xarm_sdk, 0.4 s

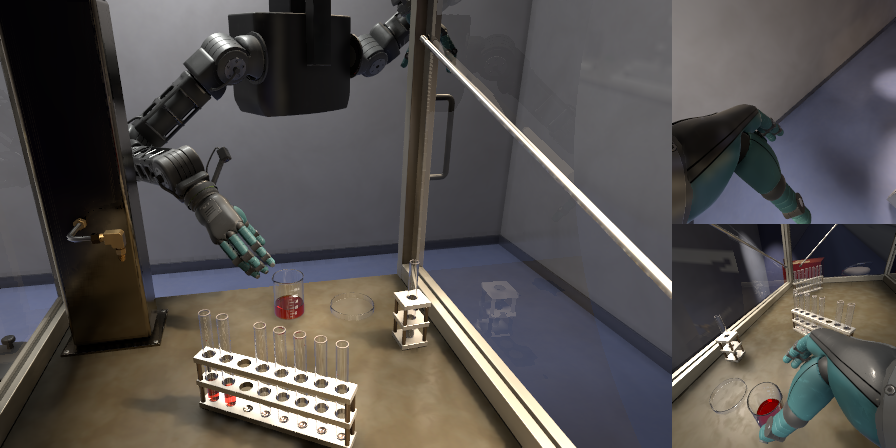R 479 -431 135, 26 59 -77, 91 -42 -1, 89, tips 15 -5 124, 21 99 125, 4 99 125, -12 99 122. L 364 148 445, 1 -12 -99, -67 -74 9, 96, tips 15 12 123, 21 -106 124, 4 -106 125, -13 -107 122. Camera 1180 -842 501, -71 60 -36, 64 77 0
right.set_servo_cartesian([479.0, -431.5, 135.4, -179.5, -40.0, 65.0])
right.set_gripper_position(791)
right.move_thumb(14.9, -5.2, 124.2)
right.move_index(21.0, 98.9, 125.2)
right.move_middle(4.0, 99.3, 125.3)
right.move_ring(-12.4, 99.4, 121.7)
left.set_servo_cartesian([364.2, 147.8, 444.7, 175.1, -5.0, -41.8])
left.set_gripper_position(850)
left.move_thumb(15.0, 12.0, 123.1)
left.move_index(21.1, -105.6, 124.2)
left.move_middle(4.0, -106.2, 125.3)
left.move_ring(-12.6, -106.9, 121.5)

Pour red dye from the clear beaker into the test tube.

right.set_servo_cartesian([495.4, -409.6, 101.0, -180.2, -39.7, 65.5])
right.set_gripper_position(637)
right.move_thumb(15.1, 3.8, 124.8)
right.move_index(21.0, 91.2, 125.7)
right.move_middle(4.1, 93.1, 125.3)
right.move_ring(-12.4, 94.6, 121.7)
left.set_servo_cartesian([364.2, 147.8, 444.8, 175.1, -5.0, -41.8])
